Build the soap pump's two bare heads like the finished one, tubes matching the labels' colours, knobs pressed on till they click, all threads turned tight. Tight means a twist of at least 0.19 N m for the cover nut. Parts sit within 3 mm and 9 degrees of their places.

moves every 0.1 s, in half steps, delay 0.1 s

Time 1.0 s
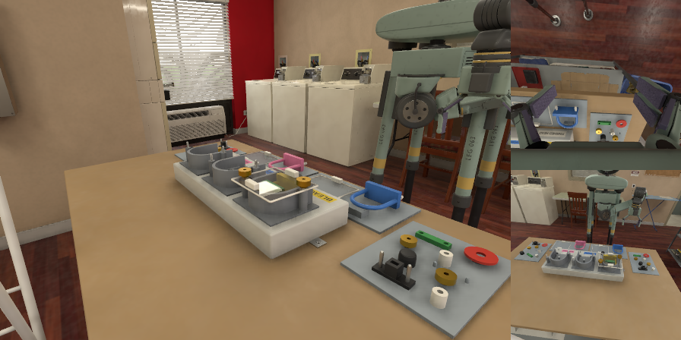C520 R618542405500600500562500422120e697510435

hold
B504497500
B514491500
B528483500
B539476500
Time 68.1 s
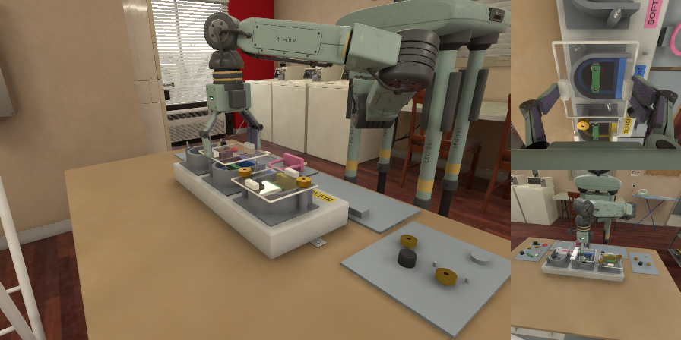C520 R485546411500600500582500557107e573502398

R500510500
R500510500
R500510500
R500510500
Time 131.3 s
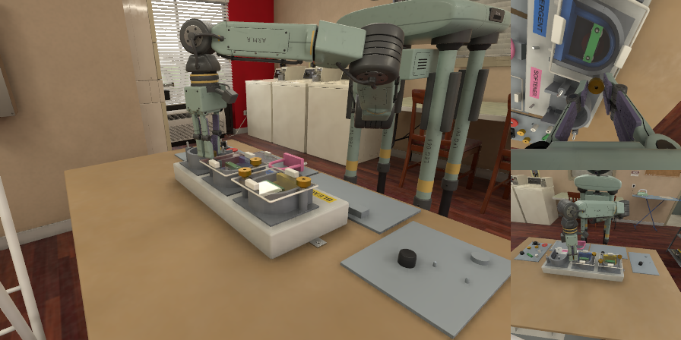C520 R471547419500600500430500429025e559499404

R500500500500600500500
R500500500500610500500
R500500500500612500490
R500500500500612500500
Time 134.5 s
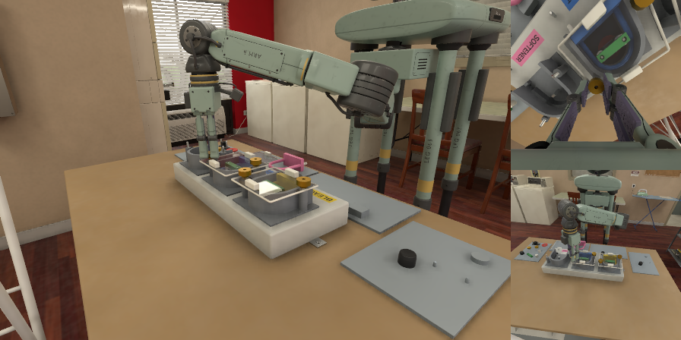C520 R471548419500600500505500400027e555514400

R500502500500422500500e510480502
R500500500500402500500
R500498500500390500500
R500500500500388500500
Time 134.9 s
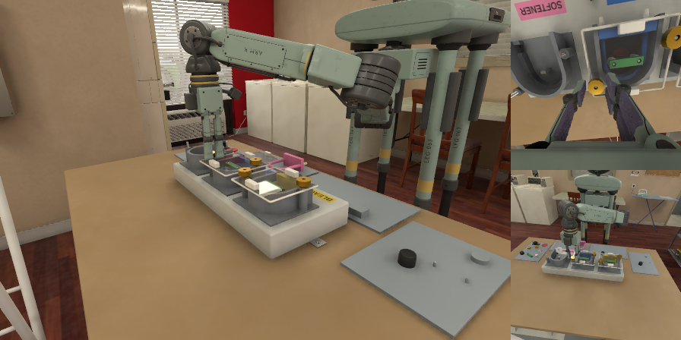C520 R471548419500600500562500422033e557509401

R500500500500388500500
R500498500500390500500
R500498500500390500500
R500500500500390500500
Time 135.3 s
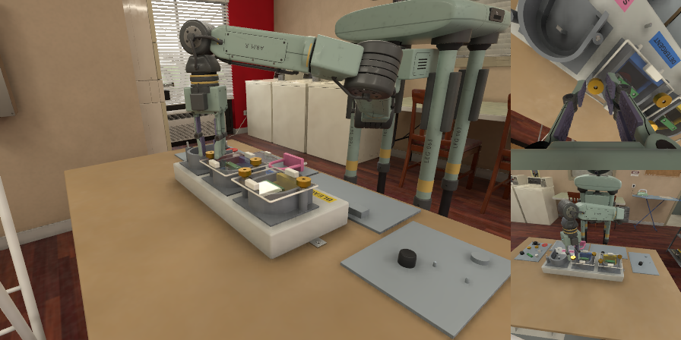C520 R471548419500600500600500504033e558504402

R500500500500388502500
R500500500500388500500
R500500500500388500500e501496502
R500500500500392500500
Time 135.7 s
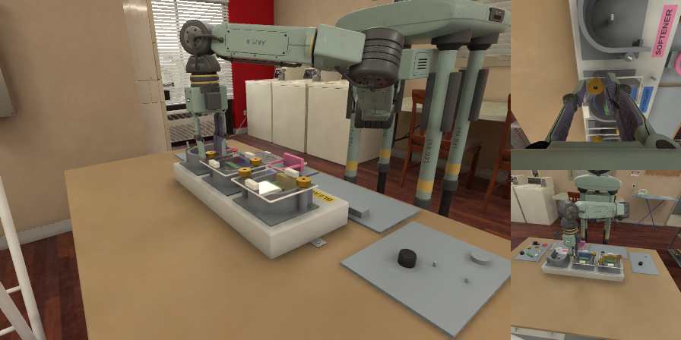C520 R471548419500600500571500570033e559501403

R500500500500392500500e499506498
R500498500500392500500
R500500500500390500500e501494502
R500500500500390500500e500504498
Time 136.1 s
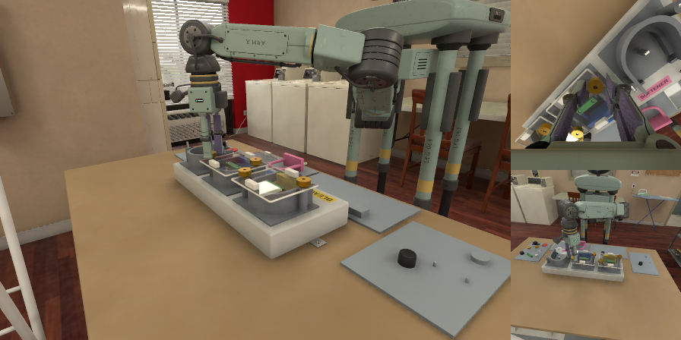C520 R471548419500600500486500599033e559500404

R500500500500388500500
R500500500500390500500e499506498
R500500500500390500500
R500502500500388500500e502496500
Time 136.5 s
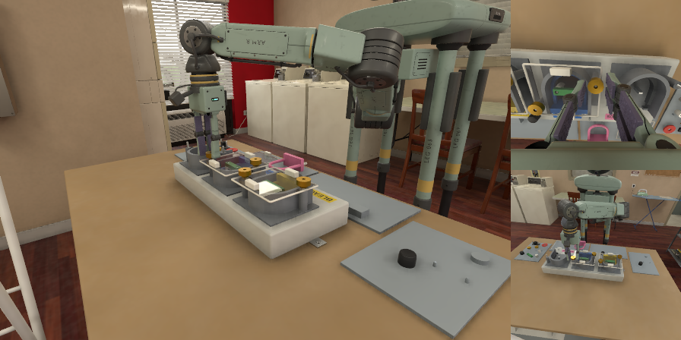C520 R471548419500600500418500557033e559501403

R500500500498390500500e499506498
R500498500500388500500
R500500500500390500500e500504498
R500500500500390500500
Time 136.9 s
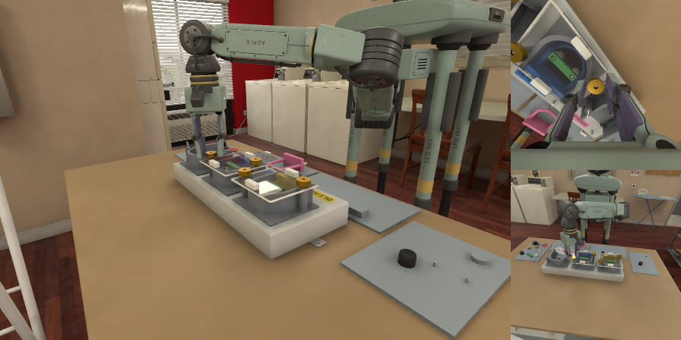C520 R471548419500600500403500477033e559501403

R500502500500390500500e503488505
R500500500500394500500
R500498500500414500500
R500498500500442500484e501496502
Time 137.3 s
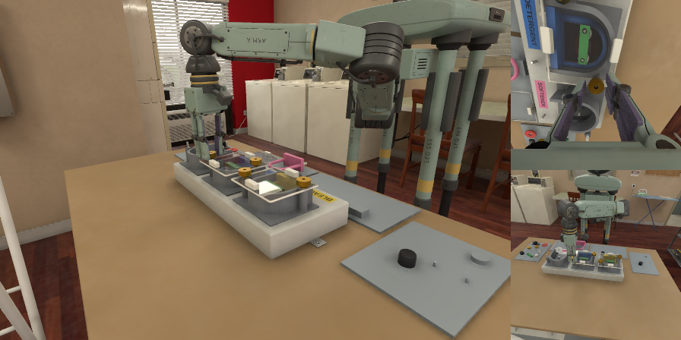C520 R471548419500600500441500419033e560497405

R500500500500488500500
R500502500500538500500
R500500500500576500500
R500500500500598500500
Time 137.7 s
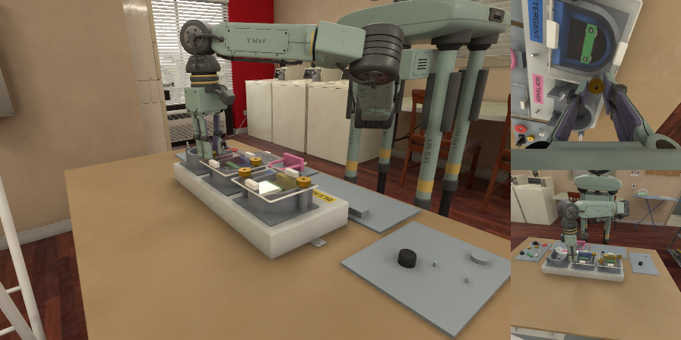C520 R471548419500600500423500436025e559500404

R500500500500610500500
R500500500500610500500
R500500500500610500490e490532489
R500500500500610500500
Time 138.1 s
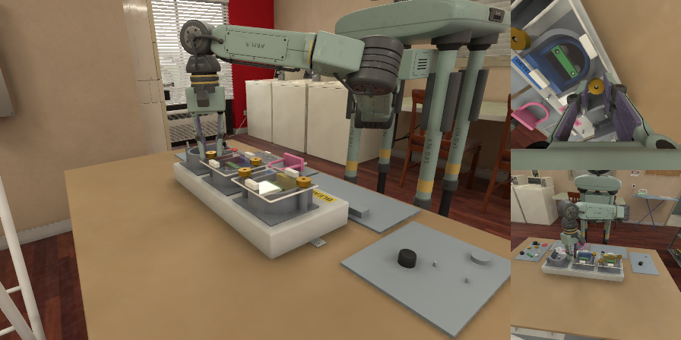C520 R471548419500600500401500513024e558506402

R500500500500612500500
R500500500500612500500
R500500502500612498500
R500500502500610498500e498500501
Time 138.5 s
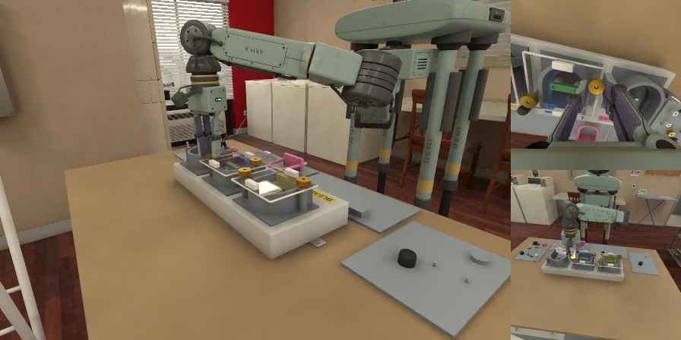C520 R471548419500600500453500588024e556511400

R500500502500608500500
R500500502500610500500
R500500502500610500500e500496502
R500500502500610500500e503486503
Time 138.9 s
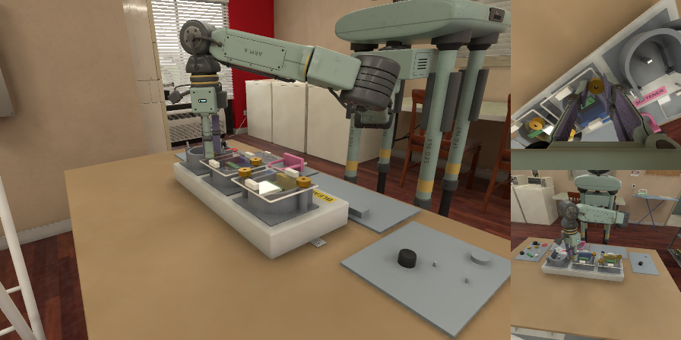C520 R471548419500600500533500595024e556510400

R500500502500610500500
R501500502500610500500e499508498
R501500502500610500500e500494502
R501500502500612500500
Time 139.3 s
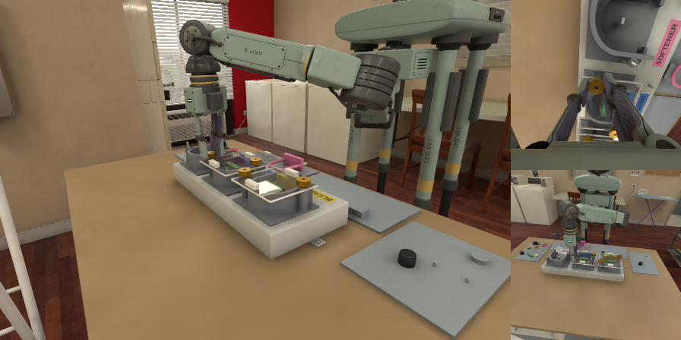C520 R471548419500600500592500540024e557510400

R501500502500612500500
R501500502500610500500e501490502
R502500500500608500500
R502500500500610500500
